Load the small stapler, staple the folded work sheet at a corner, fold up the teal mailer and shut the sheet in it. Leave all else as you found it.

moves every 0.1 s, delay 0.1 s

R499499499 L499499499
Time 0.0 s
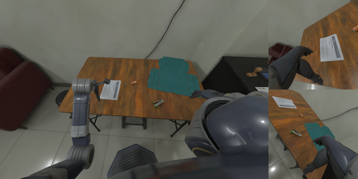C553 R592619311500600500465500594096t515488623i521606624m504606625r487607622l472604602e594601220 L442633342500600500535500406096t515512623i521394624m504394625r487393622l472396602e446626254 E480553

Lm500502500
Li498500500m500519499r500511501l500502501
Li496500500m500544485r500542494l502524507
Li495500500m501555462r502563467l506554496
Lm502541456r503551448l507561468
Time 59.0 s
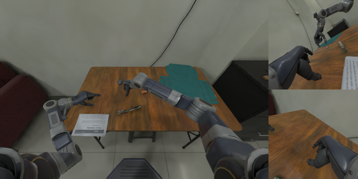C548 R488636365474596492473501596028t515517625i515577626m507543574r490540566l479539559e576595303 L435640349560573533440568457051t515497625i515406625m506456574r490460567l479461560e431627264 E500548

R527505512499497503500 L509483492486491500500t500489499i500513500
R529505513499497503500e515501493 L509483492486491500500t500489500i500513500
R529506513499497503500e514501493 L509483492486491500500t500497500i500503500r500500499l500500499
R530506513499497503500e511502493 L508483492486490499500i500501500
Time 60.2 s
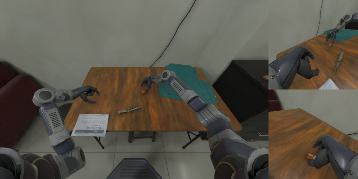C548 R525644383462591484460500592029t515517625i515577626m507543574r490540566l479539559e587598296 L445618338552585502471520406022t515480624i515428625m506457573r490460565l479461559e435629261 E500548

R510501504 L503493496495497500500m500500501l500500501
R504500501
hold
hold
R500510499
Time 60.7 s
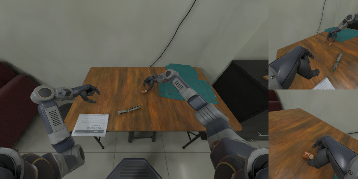C548 R528645384461590482459500591029t515517625i515577626m506543574r490540566l479539559e586598297 L446616338552585499474515405026t515482624i515425625m506457574r490460566l479461560e434629262 E500548

R500521500
R500520500
R500515499
R500512499e496501501
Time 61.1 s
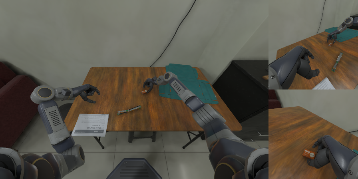C548 R528651384461590482459500591029t515517625i515577626m507543574r490540566l479539559e584600297 L446616338552585499474515405026t515482624i515425625m506457574r490460566l479461560e434629262 E500548

R500510498e497500502
R500505499
R500502499
hold
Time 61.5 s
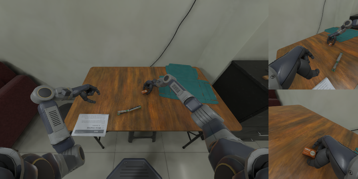C548 R528656385461590482459500591029t515516625i515577626m507543574r490540566l479539559e583600297 L446616338552585499474515405026t515482624i515425625m506457574r490460566l478461560e434629263 E500548

hold
Rt500505500i500495500
Rt500506500
Ri500494500
Rt499506500i500494500
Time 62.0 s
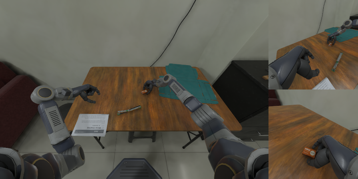C548 R528656385461591482459500591026t516518625i515574626m507543574r490540566l479539559e583600297 L446616338552585499474515405026t515482624i515425625m506457574r490460566l478461560e434629263 E500548

Rt499506500i500494500
Ri500494500
Rt499507499i500494499
Rt499507499i500494499
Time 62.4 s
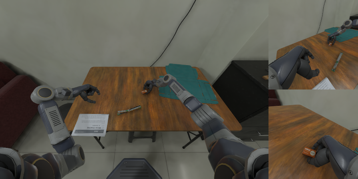C548 R528656385461590482459500591018t516522625i515567626m507543574r490540566l479539559e583600297 L446616338552585499474515405026t515482624i515425625m506457574r490460566l479461560e434629263 E500548

Rt498507499i500494500
Rt498505499i500497499
Rt499507498i501495498m500500497r500500498l500500498
Rr500500497
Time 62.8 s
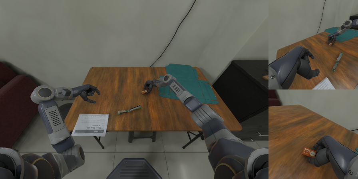C548 R528656385461590482459500591015t516524625i515564626m507543574r490540566l479539559e583600297 L446616338552585499474515405026t515482624i515425625m506457574r490460566l478461560e434629263 E500548

Rt500509499i501493499m500500497l500500497
Rt499509499m500500497r500500497
Rm500500497r500500497l500500498
Rm500500497l500501498
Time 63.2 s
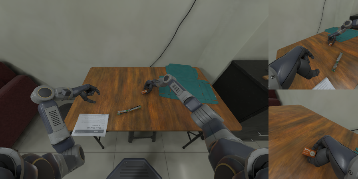C548 R528656385461590482459500591015t516524625i516564626m507544570r490540562l479540556e583600297 L446616338552585499474515405026t515482624i515425625m506457574r490460566l479461560e434629263 E500548

hold
Rm500500498r500501499l500501498
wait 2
R500494499r499501499 L513505506498498499500
R500488499 L526511513497495499500
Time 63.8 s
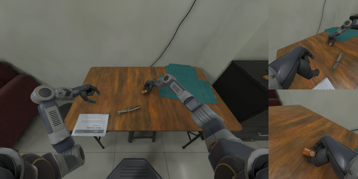C548 R528655385461591482459500591014t516524625i515564626m507544567r490541560l478541553e583600297 L446616338552585500474515405026t515482624i515425625m506457574r490460566l478461560e435629263 E500548

R501486499501503500500t501507498i501494498 L535514517496494499500
R501489498501506500500t501506499l501500501 L539515520496494499500
R501494497500508500500m500500501r500500501 L541517521496493498500
R501497498500508500500i500494499 L542518521496493498500
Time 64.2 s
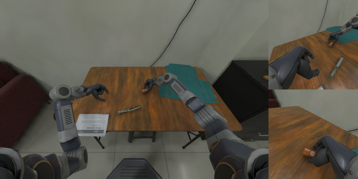C548 R528651384460591485464500593014t516525625i516564626m507544567r490542559l478541554e586601295 L462623347554584498483509402026t515482624i515425625m506457574r490460566l479461560e440630262 E500548

R501499498500508500500t501507499 L542518521495493499500
R501501498500507500500 L542517522495493499500
R501502498500506500500 L542517522496492498500
R500503498500504500500 L541517522496492498500
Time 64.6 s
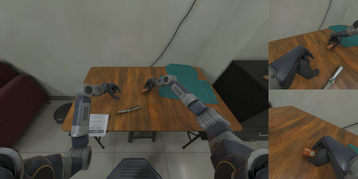C548 R528651384459591490475500597014t516525625i515565626m507544567r490542560l479541554e588602292 L481631356556583497493501400026t515482624i515425625m506457574r490460566l479461560e443629265 E500548

R500504499500503500500 L541517521496493498500
R500506499 L541517522496493499500
R500507499e499499501 L541517522496492499500
R500506499 L539516521496493498500
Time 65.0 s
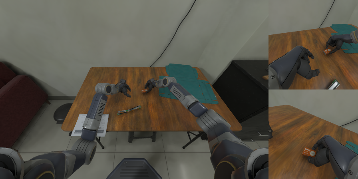C548 R528653384459591491479500598014t516525625i515565626m507544567r490542560l479541554e588603292 L499639366558581497504494400026t515482624i515425625m506457574r490460566l479461560e448626273 E500548

R500505499 L534514517497494498500
R499505499 L526510513497495499500
L514505507
hold
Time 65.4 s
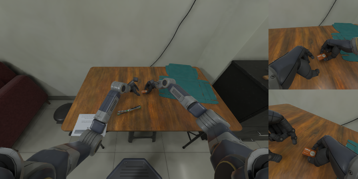C548 R528656384458591491479500598014t516525625i515564626m507544567r490542560l479541554e587603292 L513645373560580498511489401026t515482624i515425625m506457574r490460566l479461560e453623280 E500548

hold
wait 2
Ri501493498
Rt500508499 L499499500
Rm500500499r500500499 L498499500
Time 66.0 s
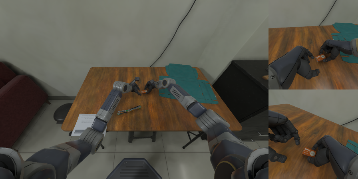C548 R528656384458591491479500598014t516525625i515564626m507544567r490542560l479541554e587603292 L513645374560580498512489401026t515482624i515425625m506457574r490460566l479461560e453623280 E500548

Rt500508498l500500499
hold
hold
R499501498
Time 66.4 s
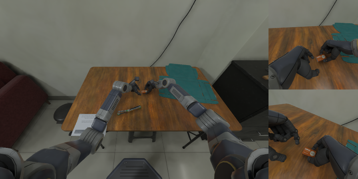C548 R528656384458591491479500598014t516525625i515564626m507544567r490541559l478541554e587603292 L513645374560580498512489401026t515482624i515425625m506457574r490460566l479461560e453623280 E500548

hold
hold
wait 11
R499500498 L504512501
R499499498 L507523502500501500500
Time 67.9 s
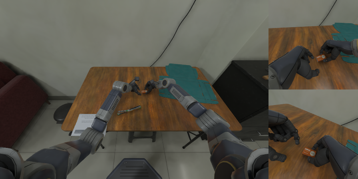C548 R528656384458591492479500598014t516525625i515564626m507544566r490541559l478541553e588603292 L513646374560580498512489401026t515482624i515425625m506457574r490460566l479461560e453623280 E500548

Rt500506499 L507523501
Ri501494498m500500501l501500501 L505516500
Rr500500501 L504508499
L504502499
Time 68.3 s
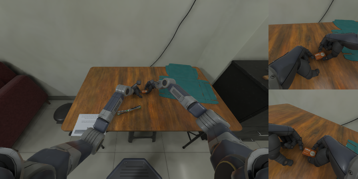C548 R528656384459591491479500598014t516525625i515564625m507544567r490541560l479541554e588603292 L516655375560580497511489401026t515482624i515425625m506457574r490460566l479461560e454623279 E500548

L504500500
L504500500
L505499500500501500500i500499501
L504499500
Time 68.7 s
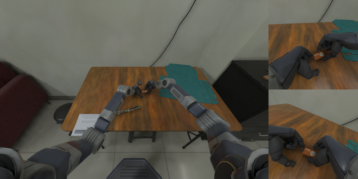C548 R528656384459591491479500598014t516525625i515564625m507544567r490541560l479541554e588603292 L518655375560580497511489401026t515482624i515425625m506457574r490460566l479461560e455622280 E500548

R499499499 L497499498
L491497497
R498500499 L493490501502499500500i500499500e495500501
R499501499 L499485506503497500500e498497505
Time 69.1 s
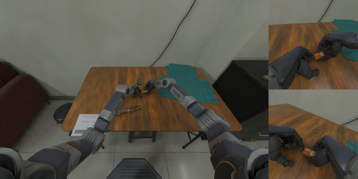C548 R528655384459591491479500598014t516525625i515564625m507544567r490541560l479541554e588603292 L516653375560580498511490401027t515482624i515424626m506457574r490460566l479461560e454623280 E500548

L506489512505496501500
L511498515507495501500
L509505512506496501500i500501500
L505508507504497501500
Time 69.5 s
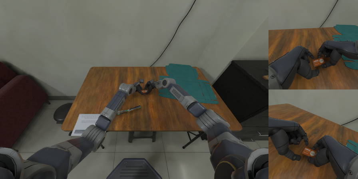C548 R528656384459591491479500598014t516525625i515564625m507544567r490541560l479541554e587603292 L520652381558581508517498401027t515482624i515424626m506457574r490460566l479461560e456621282 E500548

Rt500507499i501493499 L502510503
Rr500500499 L500511500
Rm499500499 L499506499
Ri501492498l500500499
